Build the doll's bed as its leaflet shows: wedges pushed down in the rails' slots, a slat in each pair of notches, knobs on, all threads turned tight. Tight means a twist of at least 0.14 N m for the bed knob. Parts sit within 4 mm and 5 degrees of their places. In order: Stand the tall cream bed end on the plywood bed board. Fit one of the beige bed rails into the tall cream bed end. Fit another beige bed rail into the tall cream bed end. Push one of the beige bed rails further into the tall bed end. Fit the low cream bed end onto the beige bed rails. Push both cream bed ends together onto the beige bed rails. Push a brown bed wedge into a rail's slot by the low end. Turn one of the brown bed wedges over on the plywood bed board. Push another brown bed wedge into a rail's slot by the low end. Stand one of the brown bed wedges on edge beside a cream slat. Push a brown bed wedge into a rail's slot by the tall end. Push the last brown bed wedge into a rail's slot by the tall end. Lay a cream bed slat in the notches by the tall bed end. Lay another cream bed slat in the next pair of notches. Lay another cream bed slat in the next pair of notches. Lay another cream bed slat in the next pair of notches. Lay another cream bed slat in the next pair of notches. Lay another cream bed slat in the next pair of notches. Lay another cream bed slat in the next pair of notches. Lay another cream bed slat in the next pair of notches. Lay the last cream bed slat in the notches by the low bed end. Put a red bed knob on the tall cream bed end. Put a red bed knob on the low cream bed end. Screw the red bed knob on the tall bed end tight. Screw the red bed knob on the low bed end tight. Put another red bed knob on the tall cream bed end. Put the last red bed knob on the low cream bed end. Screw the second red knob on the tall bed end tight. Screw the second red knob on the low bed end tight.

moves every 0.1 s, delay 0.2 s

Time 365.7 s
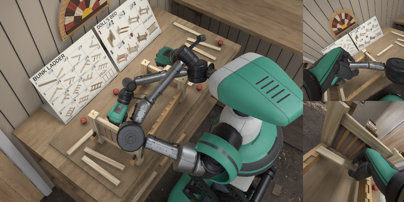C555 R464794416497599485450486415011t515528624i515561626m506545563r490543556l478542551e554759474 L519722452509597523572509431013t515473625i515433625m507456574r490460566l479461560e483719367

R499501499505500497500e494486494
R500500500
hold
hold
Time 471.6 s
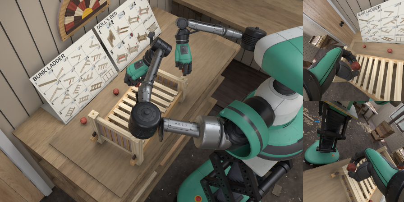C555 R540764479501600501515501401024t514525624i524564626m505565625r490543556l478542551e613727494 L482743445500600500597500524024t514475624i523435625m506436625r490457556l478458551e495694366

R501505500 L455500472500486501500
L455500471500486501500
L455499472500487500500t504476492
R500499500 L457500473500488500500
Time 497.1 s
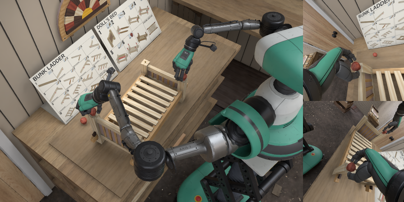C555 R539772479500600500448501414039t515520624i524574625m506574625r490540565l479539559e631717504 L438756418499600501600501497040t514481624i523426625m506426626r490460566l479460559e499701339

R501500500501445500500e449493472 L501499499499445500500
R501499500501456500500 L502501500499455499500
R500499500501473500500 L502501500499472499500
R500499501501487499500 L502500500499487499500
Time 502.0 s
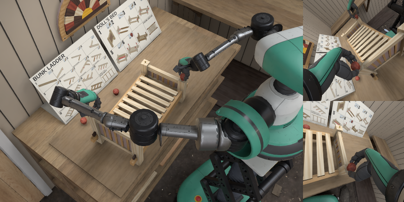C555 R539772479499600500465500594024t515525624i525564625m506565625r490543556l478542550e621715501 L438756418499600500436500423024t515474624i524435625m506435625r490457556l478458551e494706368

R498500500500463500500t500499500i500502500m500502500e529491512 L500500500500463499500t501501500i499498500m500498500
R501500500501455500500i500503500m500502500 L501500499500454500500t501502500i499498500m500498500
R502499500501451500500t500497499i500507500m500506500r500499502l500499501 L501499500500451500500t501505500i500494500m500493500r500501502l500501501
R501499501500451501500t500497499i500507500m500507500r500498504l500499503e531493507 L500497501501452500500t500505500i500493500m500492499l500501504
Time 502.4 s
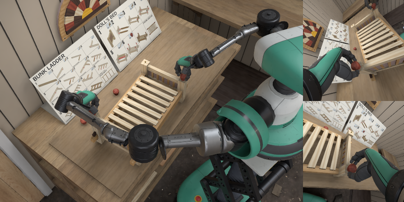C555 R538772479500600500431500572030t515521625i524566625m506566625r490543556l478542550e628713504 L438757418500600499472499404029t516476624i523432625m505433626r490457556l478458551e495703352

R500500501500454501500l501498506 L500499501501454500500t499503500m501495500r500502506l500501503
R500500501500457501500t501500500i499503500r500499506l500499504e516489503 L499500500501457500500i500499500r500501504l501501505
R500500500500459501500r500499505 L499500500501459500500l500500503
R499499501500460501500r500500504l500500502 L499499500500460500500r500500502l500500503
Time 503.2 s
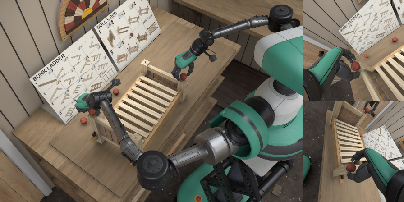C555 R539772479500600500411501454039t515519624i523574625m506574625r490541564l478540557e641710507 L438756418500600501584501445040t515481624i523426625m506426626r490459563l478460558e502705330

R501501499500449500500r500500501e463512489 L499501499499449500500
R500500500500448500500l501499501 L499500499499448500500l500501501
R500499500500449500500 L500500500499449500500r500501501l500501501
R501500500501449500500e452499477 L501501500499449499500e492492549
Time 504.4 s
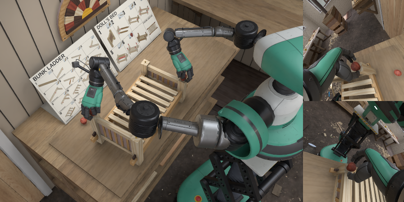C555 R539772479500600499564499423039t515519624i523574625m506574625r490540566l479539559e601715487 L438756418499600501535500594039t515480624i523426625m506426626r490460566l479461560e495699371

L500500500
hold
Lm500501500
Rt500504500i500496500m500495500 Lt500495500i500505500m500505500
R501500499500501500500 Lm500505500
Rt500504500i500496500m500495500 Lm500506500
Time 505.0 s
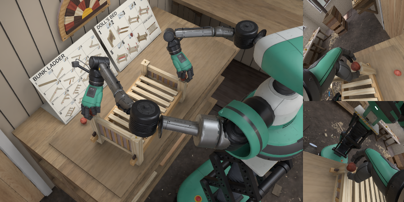C555 R539772479500600500564500424039t515519624i523574625m506574625r490540566l479539559e601715487 L438756418500600500535500594039t515480624i523426625m506426626r490460566l479461560e495698372

Rt500503500i500496500m500495500 L500499499500501500500t500501500i500505500m500506500
R500499500500501500500t500498500i500496500m500495500 L500499499m500506500
Rt500498500i500496500m500495500 Li500505500m500501500
Ri500496500m500500499 L501500500500501500500i500505500
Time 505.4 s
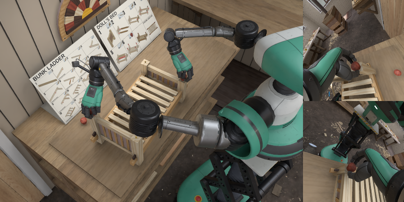C555 R539772479500600500564500423031t515523624i523569625m506568625r490540566l479539559e602715488 L438756418500600500536500593030t516477625i523431625m506433626r490460566l479461560e495698372

Rt500506500i500498500m500497499 Li500505500m500499499
R500500501500501500500t501515497i499495498m500493497r500500497l500500498 L500500501t500492499i500503499m500505498
Rt502521495i499492497m500490496 L500500501500501500500t501482496i499506498m500510497r500500497l501500498
R500500500500505500500i499491497l501500497 L500500501500505500500t502474493i498511496m500513496
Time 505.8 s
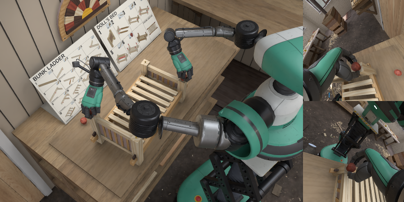C555 R539772478500600500563500422030t515522624i524566625m506566625r490540566l479539559e602715488 L438756417500600500536500593030t516479625i524435626m506434626r490460566l479461560e495698371

R500500500500510500500t502519495i499490497m499489496r500500497 L500500500500510500500t502479494i498510496m500511496r500500497l501500497
R501501500500521500500l501501497 L500501500500521500500t501481495i499510497m499510496r500500497l501500497
R501501500500535500500r500500497e527503521 L500501500500535500500i499509497r500500497
R500502500500544500500t502520494m500489496r500500497l500500498 L500502500500544500500t501479494i499510497m499510496r500500497l500500498
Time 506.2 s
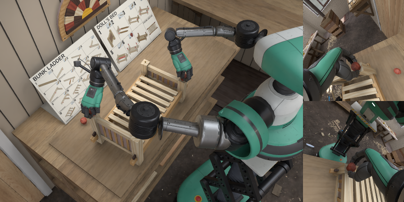C555 R539772479500600500557500418026t515525624i524566625m507565625r490540563l479539556e603715489 L438756418500600500543500590026t516476624i523436625m507436625r490460563l479461558e495698369

R500502500499549500500t503523493i498489497m500488495l500500498 L500502501500549500500t501476493i498511496m500511495r500500497l500500498
R500503500499551500500t503526492i498488497m500486495r500500497l500500498e548503524 L500503501500550500500t501474492i498513496m500513495l500500498
R500503500499551500500t504527491i498487496 L500503501501551500500t501473491r500499497l500499498
R500503500500551500500r499501498l500501498e546491517 L500503500501551500500l500499498
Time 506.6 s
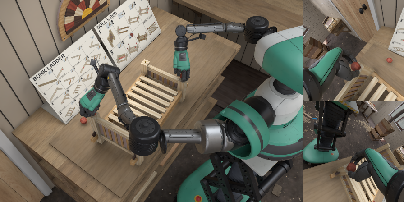C555 R539772478500600501501501400025t514525624i524565625m506565625r491540560l479540554e617717498 L438756418500600500587500550025t516476624i523435625m506436625r491460560l479461555e496698353

R499503500500552500500 L500503500500551500500
R500503500499548500500 L500503500500548500500
R500503500499542501500r500501499l500501499 L500503500501543500500i498515495m499514494r499499499l500499499
R500503500499539501500e511478502 L500503500501539500500
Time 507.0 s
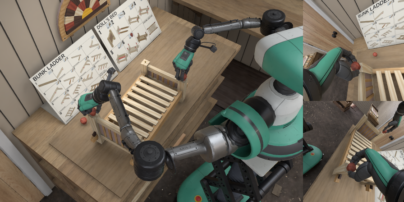C555 R539772478500600501432501427025t515525624i524565625m507565625r490541557l479541551e635713506 L438756418499600500597501477025t516475624i523435625m506436625r491460557l479460552e500703335

R500503500499538500500e507486501 L500503500500538499500
R500503500500537499500m499486494r500502499e502505500 L500503500500537499500t501474492r500498499l500499499
R500503500500538499500 L500503500500538500500
R500503500500541500500 L500503500500541500500
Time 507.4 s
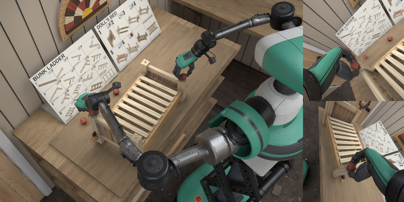C555 R539773479500600500402500478025t515525624i524565625m507565625r490542556l478542551e642706507 L438756418499600500567501426025t516475624i523435625m505436625r490459556l478459551e502704330

R499503500500544500500 L500503500500544499500e490497524
R499503500500547499500 L500503499500547499500
R499503500500549499500 L500503499500549499500
R499503501501546499500e463508489 L500503500500546499500
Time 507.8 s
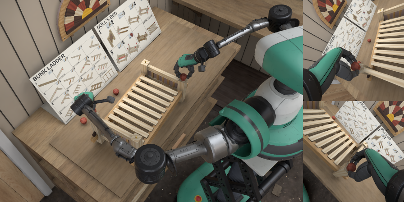C555 R539773479499600499407500537025t515525624i524565625m506564625r490543556l478542550e639710507 L438756418499600500514500401025t516475624i523435625m505436625r490457556l478458551e499704337

R499503501501541499500 L500503500500540500500e491501558
R499502500501534499500 L500503499499534500500
R499502500500520499500 L500503500499520499500
R499503500500507499500 L500503500499507499500t500474491
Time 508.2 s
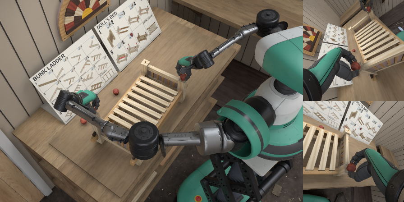C555 R539772479499600500450500586025t515524624i524565625m506564625r490543556l478542550e625713502 L438756418499600501450500413025t516475624i523435625m505436625r490457556l478458551e494704358

hold
hold
R499500500501496499500t503520495i499492498m499491497 L499502499500496499500t500481495i499510497m500509497
R498499500501490500500t501506499i500498499m500497499 L498501499500490499500t500494499i500503499m500503499
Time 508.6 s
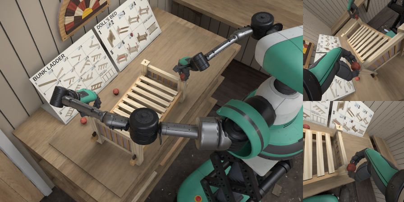C555 R539772479499600500466500594025t515524624i524565625m506564625r490543556l478542550e620714500 L438757418499600500435500424025t515476624i523435625m505437625r490457556l478458551e494705368

R498499500500477500500t500499500i500501500m500501500e517493508 L498500499500477500500t500501500i500499500m500499500
R498499500500464500500t499499500i500501500 L498500499500464500500i500499500m500499500
R499499499500456500500t499499500i500502500m500502500 L499500499500454499500t501502500i499499500m500498500
R500499499500451501500t499499500i500503500m500502500e538494511 L500499499500450499500t501503500i499499500m500498500
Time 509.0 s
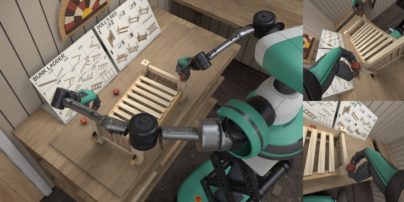C555 R539772479500600500451500587027t516523624i524565625m506565625r490543556l478542550e624713502 L438757418499600500449499414027t515476624i523434625m505436625r490457556l478458551e494704359

R501500500500451501500t499496500i500506501m500507500r500499502l500499501 L501499500501451500500t500505500i499495500m500492500r500501502l500501501
R501499500500454501500i500506501m500507500r500498504l500498505 L501499500501454500500t500503500i500494500m501492500r500502504l500502504
R501500500500457501500t500499500r500497505l500499504e516488503 L500499500501457500500m501494500l501502506
R500500500500459501500r500499506l501498504 L499499501501459500500i501498500r500501506l500500504e507499486
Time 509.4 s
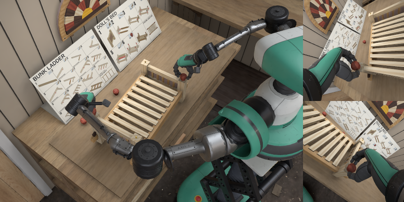C555 R538772479500600500407500536033t515520624i524569625m506568625r490543556l478541551e638710507 L438757418500600499515499401033t516479624i523430625m505432625r490457556l478458551e499704337

R499499501500460501500i500501500l501499504 L499500500501460500500l500500502
R499498501500461501500i500501500r500500502l501499504 L499499500500461500500t500499500r500500504l500500502
R501501500500461500500r500500502 L500501500499460500500
R501500500500458500500r500500502e493511498 L500499501500458500500r500500502e494492515
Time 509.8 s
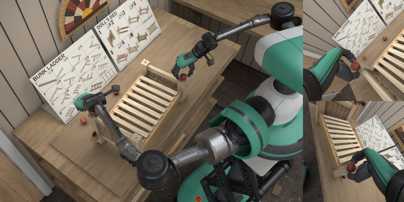C555 R539772479500600501403500476039t515519624i524573626m506573625r490541562l479539556e642707507 L438756418500600500569500428040t515481624i523426625m506426625r490459562l478460556e502704330

R501500500500453500500l500500501 L499499500500453500500r500500502l501500502
R500500500500450500500r500500502 L499499499499450500500
R499500499500449500500 L499500499499449500500
R500500499500449500500 L500500499499448500500l500501501e490487547
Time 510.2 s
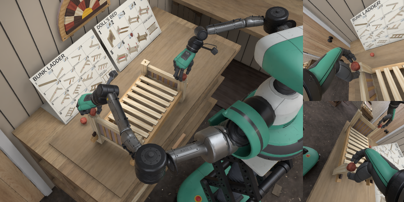C555 R539772479500600501435501424039t515519624i524574626m506574625r490541565l479539559e635713506 L438756418500600501598500482039t516480624i523426625m506426625r490459565l478460558e500701336

R501500500500449500500 L501499500499448499500
R501500501501449500500e452496474 L501499500499448499500
R501500500501448500500 L501500500499449499500
R500499500501457500500 L502500499499458499500
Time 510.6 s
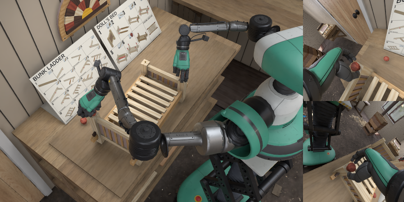C555 R539772479499600499505499400039t515519624i524574626m506574625r490541566l479539559e617717498 L437756418499600501584500554039t516480624i523426625m506426625r490459566l479461560e496697354

R500499500501473499500 L502500500499473499500
R501499501502487499500 L502499500500486500500
R501500501502495500500
hold
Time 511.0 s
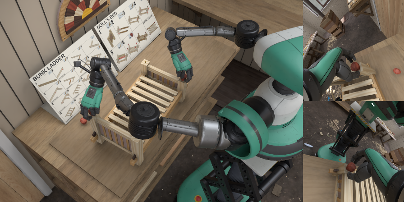C555 R539772479500600499560499420039t515519624i524574626m506574625r490541566l479539559e602715488 L438756418500600500539500592039t516480624i523426625m506426625r490459566l478461560e495698371

L500500500
hold
hold
hold
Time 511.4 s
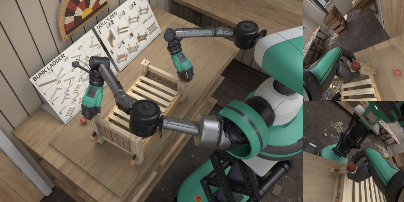C555 R539772479500600500564500423039t515519624i524574626m506574625r490541566l479539559e601715487 L438756418499600501535500594039t516480624i523426625m506426625r490459566l478461560e495698372

R501499499t500505500i500494500m500496500 L500499499t499496500i500505500m500505500
L500498499
R501499499500501500500t500505500i500494500m500496500 L500498500500501500500i500505500m500505500
Rt500504500i500494500m500496500 Lt500502500i500505500m500505500
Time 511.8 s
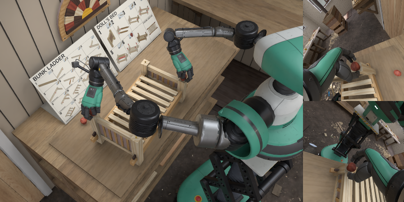C555 R539772479500600500564500423038t515520624i524573626m506573625r490541566l479539559e602715487 L438756418499600501535500594038t515479624i524427625m506427625r490459566l478461560e495698372

Rt500499500i500494500m500496500 Li500505500m500505500
R500500500500501500500t500499500i500494500m500496501 L501500499500501500500i500505500m500505500
Ri500500499m500495500 Li500506500m501500500
R500500500t500507499i499496499m500499499 Lt500496500i500503499m500502499
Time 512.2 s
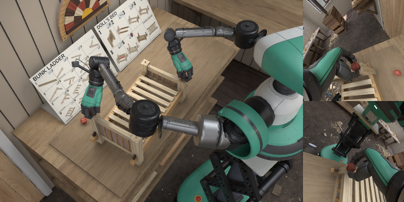C555 R539772479500600500563500423029t515523625i524566626m506568625r490541566l479539559e602715488 L438756418499600500536500593030t515479624i524434626m506433625r490459566l478461560e495698372

Rt501518496i498490497m500494497r500500498l500501498 L500500501500501500500t501485497i499506497m500506497r500500498l501499498
R500500501500502500500t502523494i498488496m500493496r500500497l501500497 L500500502500502500500t501483497i499507497m499508497r500500497
R500500500500507500500t502521494i498488496m500492497e503498503 L500500501500507500500t501487497m500506498l501500497
R500500499500514500500i498487496m500491497r500500497l501501497 L500500500500514500500t501486497i499509498m500507498r500500497l501500497
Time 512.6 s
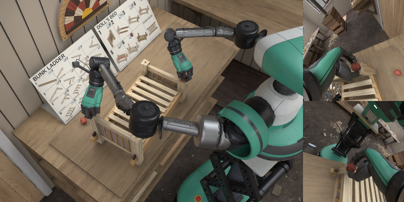C555 R539772478500600500563500422027t515524624i524564626m506566625r490541566l479539559e602715488 L438756417499600501537500593027t515478624i524436625m506435625r490459566l479461559e495698371

R500501499500527500500r500500497l501500498 L500501500500527500500t502483496i498510497m500509497r500500497
R500501500499539500500l500500498e532504524 L500502500500539500500l500500498e499496463
R500502500499546500500t503522494r499500497l500500498 L499502500500546500500t502482495i498510497r500500497l500500498
R499502500500550500500t504525493i498486496m499490496l500500498 L499503500500549500500t502479494i498512496m500510496l500500498
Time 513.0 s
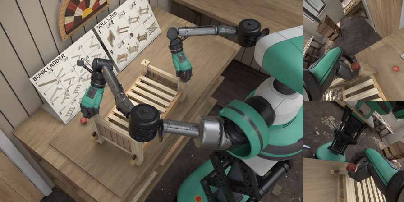C555 R539772478500600501543501410025t514525624i524564625m507565625r491541562l479540555e606715491 L438756418500600500557500582025t515476624i524436625m506436625r490459562l479461556e495697365

R499502500500551500500t504527491i497485495m499489495r500501497l500501498e548501522 L500503500500551500500t502476493i498513496m500511496r500499497l500499498
R499503500499551500500t505529490i497484494m499488495l500501498 L500503500500551500500t502475492m500512495l500499498
R499503500499551501500r500501498e543489515 L500503500500551500500i498514495r499499498
R499502500500550501500i497484495l500501499 L500503500500550500500r499499498l500499499
